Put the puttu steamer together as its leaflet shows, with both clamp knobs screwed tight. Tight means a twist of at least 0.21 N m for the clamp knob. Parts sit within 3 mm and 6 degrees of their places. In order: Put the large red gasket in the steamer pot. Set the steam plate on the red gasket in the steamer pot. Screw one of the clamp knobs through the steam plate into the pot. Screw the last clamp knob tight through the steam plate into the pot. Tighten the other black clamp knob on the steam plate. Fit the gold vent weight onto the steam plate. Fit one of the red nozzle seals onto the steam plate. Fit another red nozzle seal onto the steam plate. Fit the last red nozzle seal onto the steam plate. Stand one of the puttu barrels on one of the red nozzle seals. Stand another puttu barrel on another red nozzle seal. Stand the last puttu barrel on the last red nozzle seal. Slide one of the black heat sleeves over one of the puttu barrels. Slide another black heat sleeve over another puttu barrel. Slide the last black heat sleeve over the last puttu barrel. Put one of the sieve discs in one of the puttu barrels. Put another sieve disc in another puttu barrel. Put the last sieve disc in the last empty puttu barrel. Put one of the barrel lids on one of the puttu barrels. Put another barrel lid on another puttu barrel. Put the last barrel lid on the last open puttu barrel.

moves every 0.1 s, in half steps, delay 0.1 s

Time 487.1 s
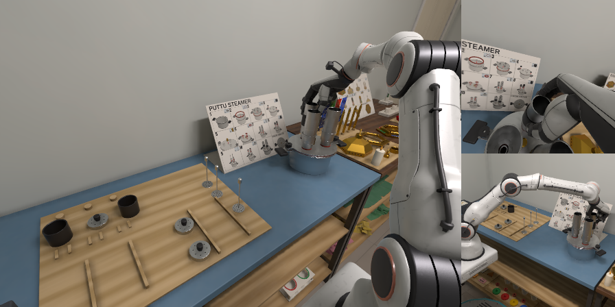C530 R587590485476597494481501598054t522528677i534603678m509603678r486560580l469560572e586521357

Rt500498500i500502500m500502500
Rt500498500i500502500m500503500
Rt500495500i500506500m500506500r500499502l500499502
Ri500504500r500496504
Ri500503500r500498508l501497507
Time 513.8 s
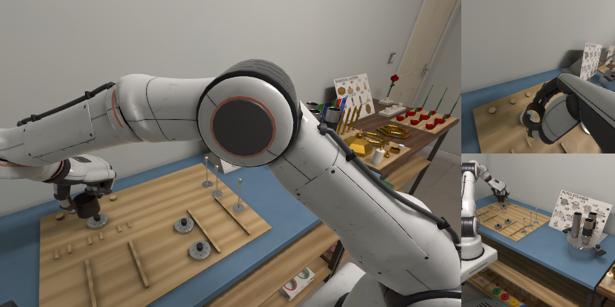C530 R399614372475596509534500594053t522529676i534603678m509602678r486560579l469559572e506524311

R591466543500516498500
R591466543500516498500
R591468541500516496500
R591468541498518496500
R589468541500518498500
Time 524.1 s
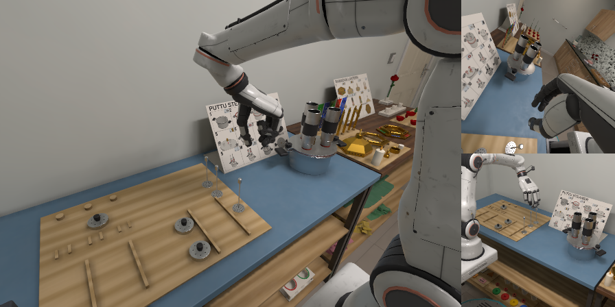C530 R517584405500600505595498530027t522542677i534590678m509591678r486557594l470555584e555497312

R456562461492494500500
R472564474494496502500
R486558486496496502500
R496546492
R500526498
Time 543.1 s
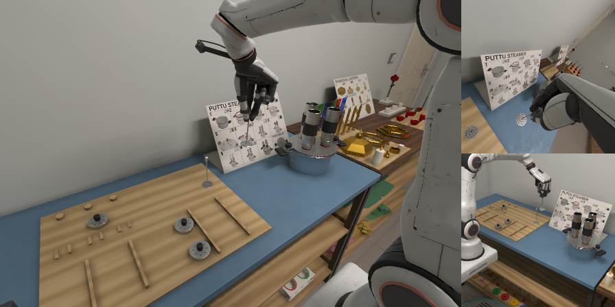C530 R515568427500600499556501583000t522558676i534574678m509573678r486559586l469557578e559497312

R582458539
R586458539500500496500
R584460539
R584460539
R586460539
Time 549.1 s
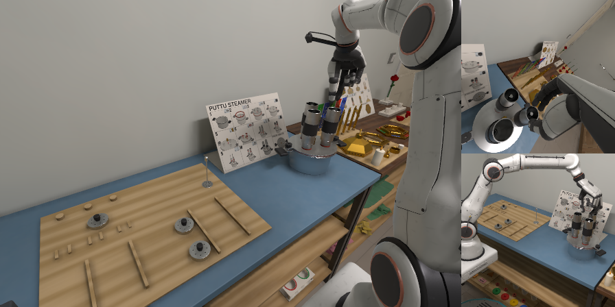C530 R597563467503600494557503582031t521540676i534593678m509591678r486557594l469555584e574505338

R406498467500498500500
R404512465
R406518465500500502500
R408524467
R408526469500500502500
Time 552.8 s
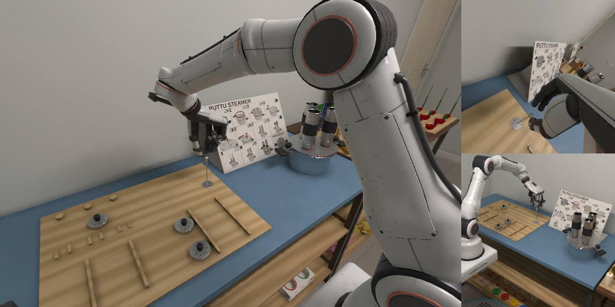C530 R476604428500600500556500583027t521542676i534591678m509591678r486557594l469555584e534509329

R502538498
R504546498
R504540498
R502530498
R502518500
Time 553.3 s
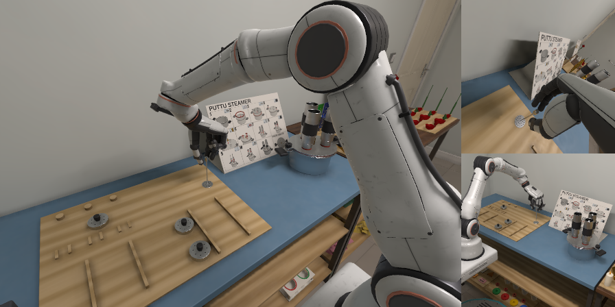C530 R476613428500600500557500582027t521542676i534591678m509591678r486557594l469555584e532511331

R502510500
hold
hold
Rt500502500i500496500m500497500
Rt500504500i500494500m500495500
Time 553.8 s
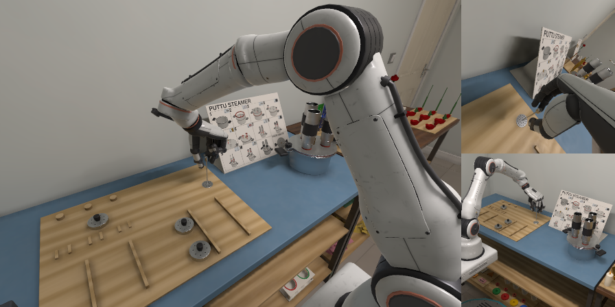C530 R476616428500600500556500583027t521542676i534591678m509591678r486557594l469555584e532511332

Ri500494499
Rt500504500i500494499m500495500
Rt500503500i500495500m500495500
Rt500503500m500495500
Rt500504500i500496500m500495500
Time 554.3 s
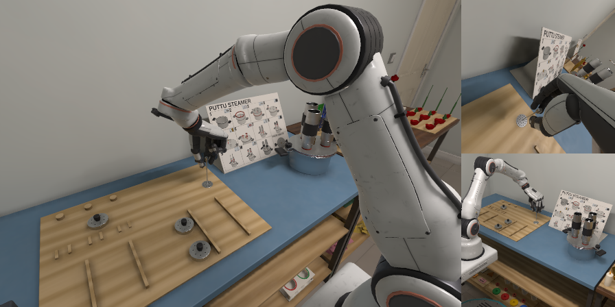C530 R476616428500600500556500583013t521548676i534581678m509583678r486557594l469555584e532511332

Rt500504500i500495500m500495500
Rt500504500i500495500m500495500
Rt500504500i500495500m500495500
Rt500504500m500496500
Rt500504500
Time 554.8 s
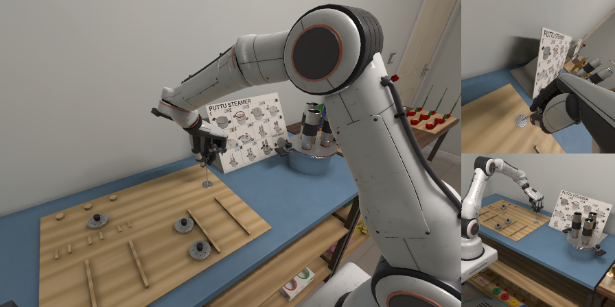C530 R476616428500600500556500583000t522553676i534575678m509575678r486557594l469555584e532511332

R502494498t500504500i500499500
R502482498t500501499
R502466500t500502499i499498499m499498499r500500497l501501498
R502452500r500500496l501501496
R502450500t500503499i499497499m500497499r500500496
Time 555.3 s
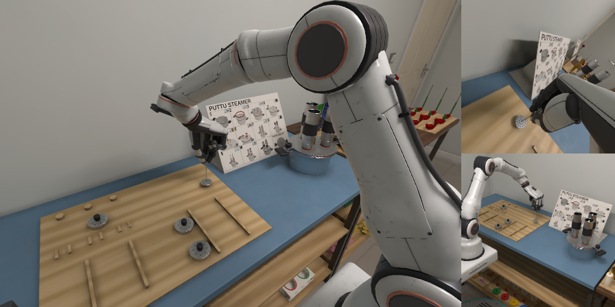C530 R476612428500600500556500583000t522556676i533573678m509573678r486557592l470556583e532511331

R502468498498500500500r500500496l500501497
Rr500501497l500501497
R502498500r500501497
hold
hold
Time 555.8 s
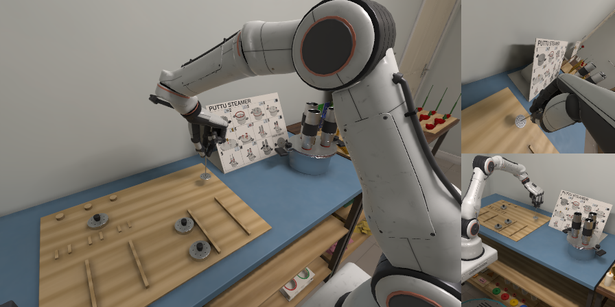C530 R476606428500600499556501583000t522556676i533572678m509572678r486558587l470557578e534509330

hold
R524480506
R546460513
R566446521
R576446523
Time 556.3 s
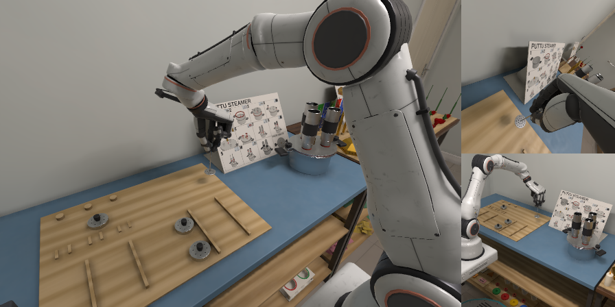C530 R482601430500600500556501583000t522556676i533572678m509572678r486558587l470557578e537507329

R582444525500500498500
R584444525i500499500
R584444525500500496500
R584442525
R584442525
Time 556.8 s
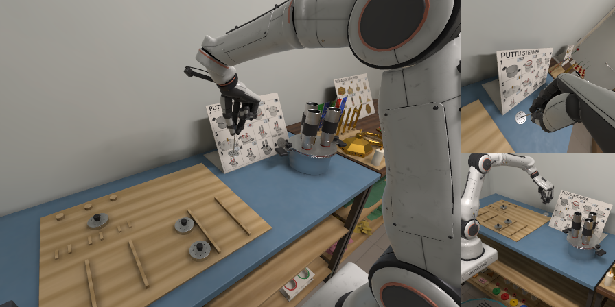C530 R505586437501600499556500583000t522556676i533572678m509572678r486558587l470557578e548502325

R584442525500500496500
R582442527
R582442525502502496500
R584442525
R584442525500500496500
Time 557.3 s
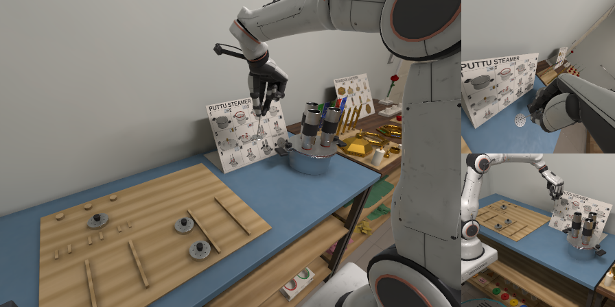C530 R527570445503600499556499583000t522556676i533572678m509572678r486558587l470557578e556499322

R584442525
R584442525
R582444523502500496500
R584444525
R582444525
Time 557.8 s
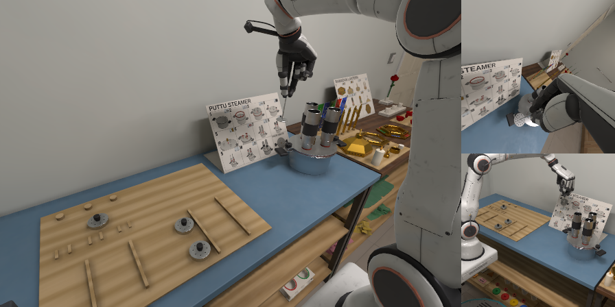C530 R550555452505600499556498583000t522556676i533572678m509572678r486558587l470557578e562499322

R582442525
R582446523502500498500
R580452523502500496500
R574470523
R562492519
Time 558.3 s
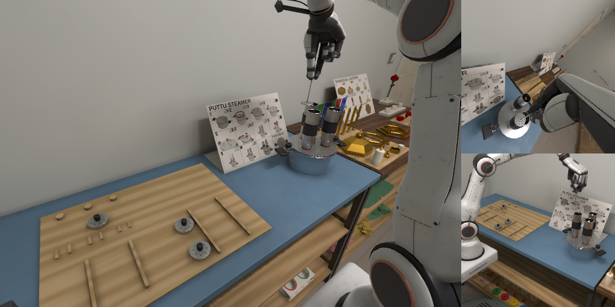C530 R573541459506600499556497583000t522556676i533572678m509572678r486558587l470557578e566501328

R538518510
R514530502
R502524498
hold
hold
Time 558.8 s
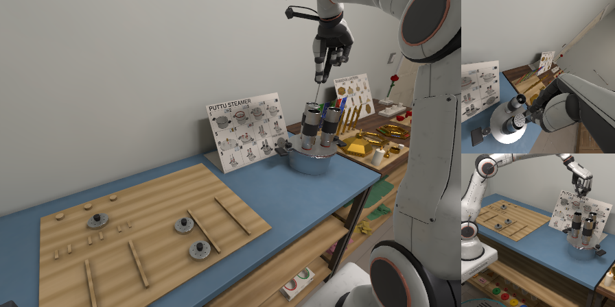C530 R580546462506600499556497583000t522556676i533572678m509572678r486558587l470557578e568501330

hold
hold
hold
R498498496
R498498494
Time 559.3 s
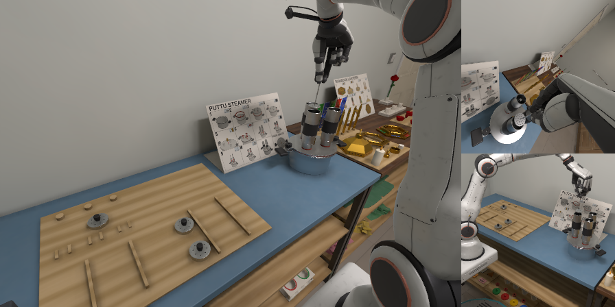C530 R580546462507600500556497583000t522556676i533572678m509572678r486558587l470557578e568501330

hold
hold
hold
R502508498498502498500
R502516498496502496500
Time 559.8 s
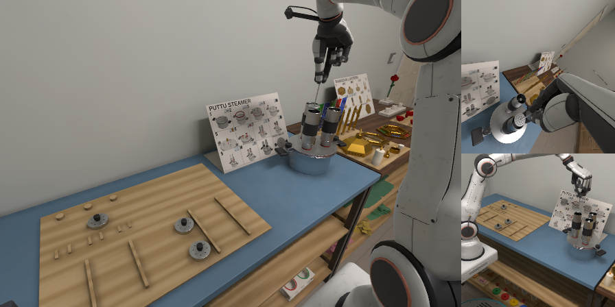C530 R580546461507600500556497583000t522556676i533572678m509572678r486558587l470557578e568501329

R500518498496500498500
R500518498
R500530496
R500546496
R500562498
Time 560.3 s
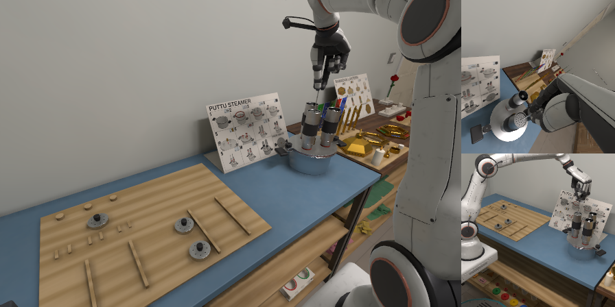C530 R580554461508600497556498583000t522556676i533572678m509572678r486558587l470557578e567501330

R500570498
R500566498
R500552496
R500536496
R500524498
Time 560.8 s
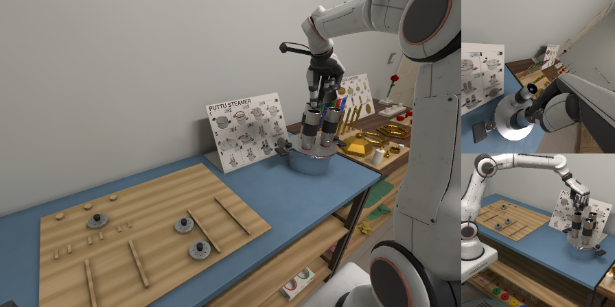C530 R580571461508600497556498583000t522556676i533572678m509572678r486558587l470557578e568501329

R500510498
hold
hold
hold
R500498498t500502500m500500499
Rt499500500i500502500m500503500r499500501l501499501
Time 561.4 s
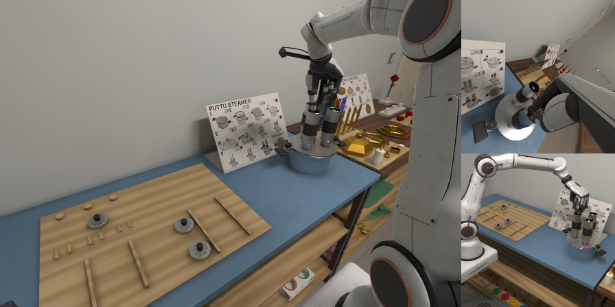C530 R580573461508600497556498583000t522556676i533572678m509572678r486558587l470557578e568501329

Rt500496500i501508500m500508500r500500503l501498504
Rt500493501i500506499m500511501l500499506
Rt500493501i500510500r500500503l500499505
Rm500505500r500500503
hold
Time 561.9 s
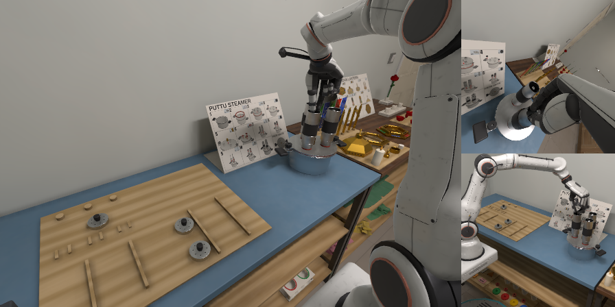C530 R580573461508600497556498583009t521551677i534579677m509582678r486558590l469555583e567501329

Rt500498500r500500503
R500496496t500496500i500503500m500502500
R494474492t500489500i500510500m500507500
R482454484t500489500
R458466467t500494500i500505500
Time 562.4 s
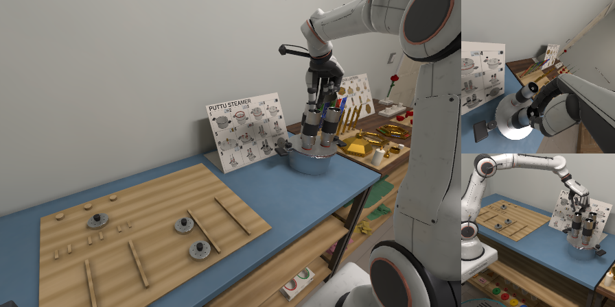C530 R579569461508600498556498583024t521544677i533589678m509588678r486558594l470555584e567501329

R433496447t500499500
R421516439t500502500
R421526439500500502500
R423532441
R423534441
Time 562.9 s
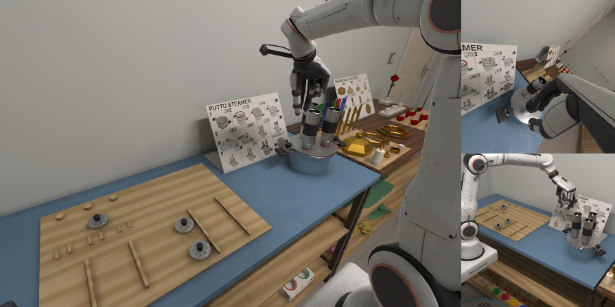C530 R560571447508600499556497582029t521541676i533592678m509591678r486558594l470555584e565497318

R423534439498500502500
R423534439498500504500
R423532441
R423534441
R423534441498498504500
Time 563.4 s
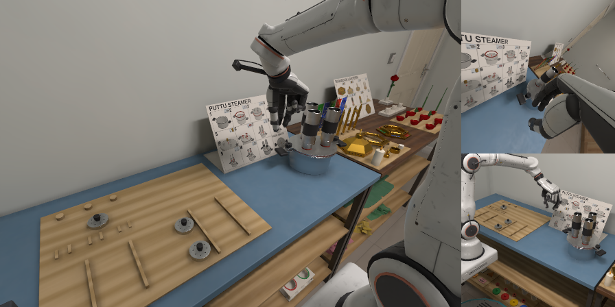C530 R539580431507600499557497582029t521541676i533592678m509591678r486558594l470555584e564496309

R423534441
R423534439498500504500
R423534441
R423534441498500504500
R423534441
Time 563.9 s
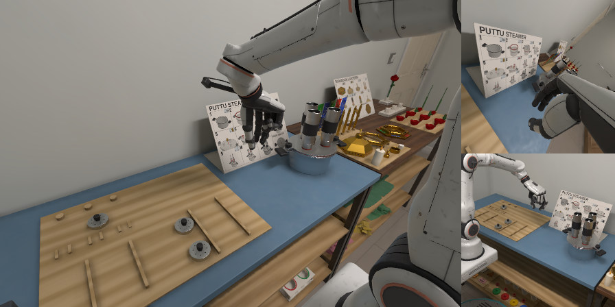C530 R518589414505600500556497583029t521541676i533592678m509591678r486558594l470555584e562495306

R425534441498500504500
R423534443
R423536441498500504500
R423536441
R423534441498498504500
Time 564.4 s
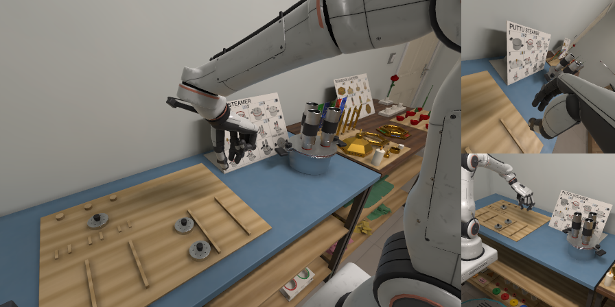C530 R497599398503600500557498582029t521541676i533592678m509591678r486558594l470555584e556496307

R421534443
R423534443498500504500
R425536441
R427538443
R433542449498500504500
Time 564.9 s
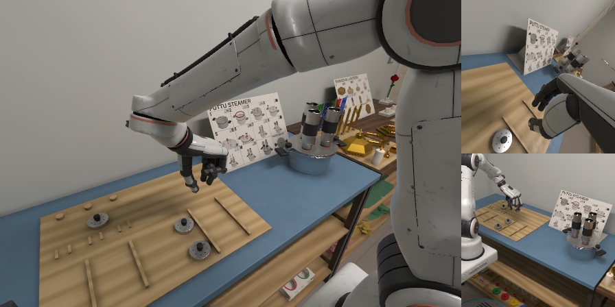C530 R475609382502600501556498582029t521541676i533592678m509591678r486558594l470555584e544499309

R443548457
R460548468
R478548482
R492542494
R502524500
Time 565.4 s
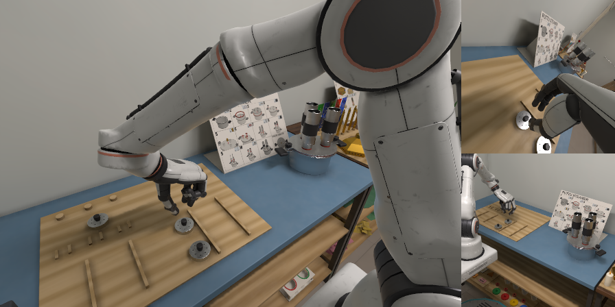C530 R463622374501600501557499582029t521541676i533592678m509591678r486558594l470555584e532504310

R502506500
hold
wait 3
R504498502
R506498504
hold
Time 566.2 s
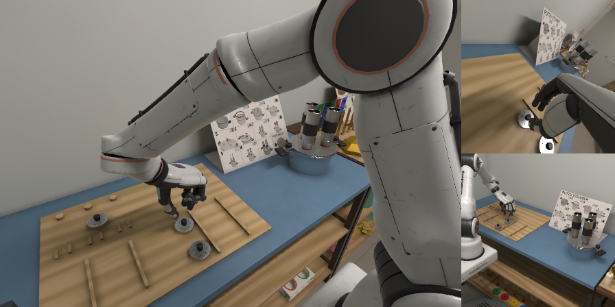C530 R463624374500600500557500583029t521541676i533592678m509591678r486558594l470555584e531505311

hold
hold
R502518498
R502538496
R502546498
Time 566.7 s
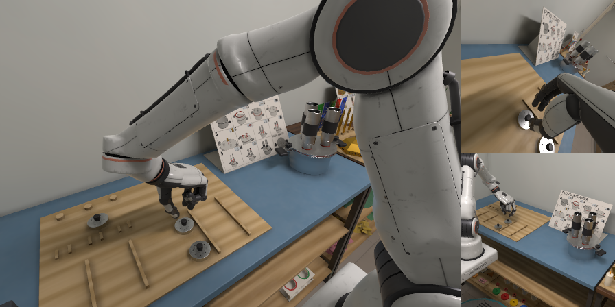C530 R464625374500600500557500582029t521541676i533592678m509591678r486558594l470555584e530505311

R502540500502498502500
R502530500
R504522498500500500500
hold
R502502500
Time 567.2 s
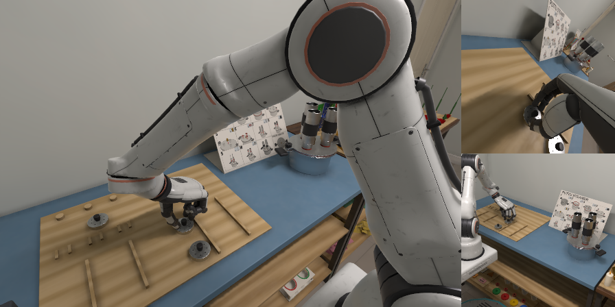C530 R463635374500600501556499583029t521541676i533592678m509591678r486558594l470555584e526508313

hold
Rt500504500i500497500m500496500
hold
Rt500504500i500497500m500496500
Rt500504500i500497500m500495500
Rt500504500i500497500
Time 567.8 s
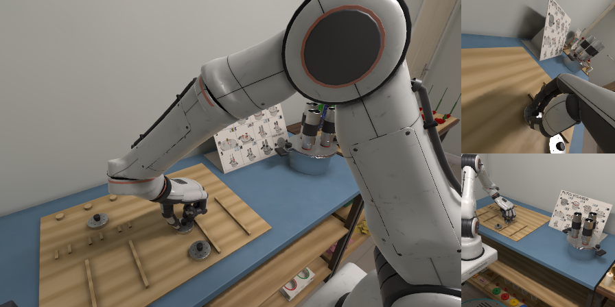C530 R463636374500600501556499583021t521545676i533589678m509587678r486558594l470555584e525508313

Rt500504500i500496500m500495500
Rt500504500i500496500m500495500
Rt500504500i500496500m500495500
Rt500499500i500496500m500501500
Ri500496501
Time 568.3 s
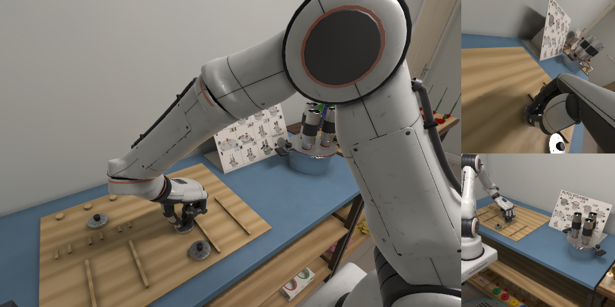C530 R463636374500600501556499583011t522550677i533583678m509581678r486558594l470555584e526508313

Ri500496500
Ri500495500
Rt500505499i500498499m500497499r500500499
Rt500508498i499498499m499496499r500500496l501501497
R504488500i499500499l501501496
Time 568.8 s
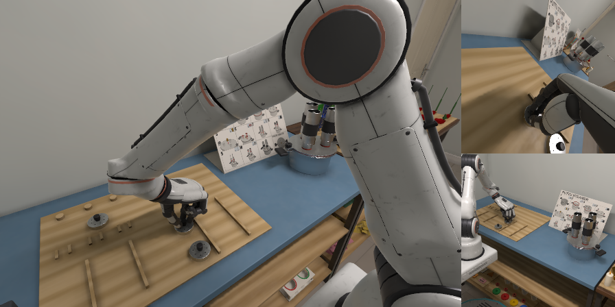C530 R463636374500600501556499583011t522548677i534578678m509583678r486558594l470555584e525508313

R504474500i499498499r500500496
R502458500t501507498i499497498m500496498r499500496l501501496
R502450500i500496498r499500496
R502458500m500495498r500501496l501501497
R504480500t500507498r500501496l500501497
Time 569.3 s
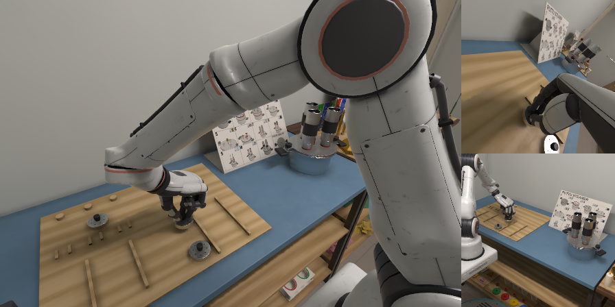C530 R463628374500600501556500583008t522551676i533579677m509582678r486558587l470557578e529506312

Rr500501496l500501497
hold
Ri499497500r500501497l500501497
R506482502
R510456508r499502498l500501498
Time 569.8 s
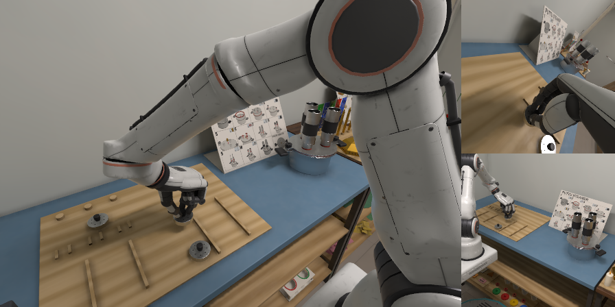C530 R463626374500600501556499583008t522551676i534578677m509581678r486559582l469558574e530505311

R522436520
R540430534
R555434545i499498499r500501499
R563440553500500498500t500509498i499497499
R567448559t500510497m500494497
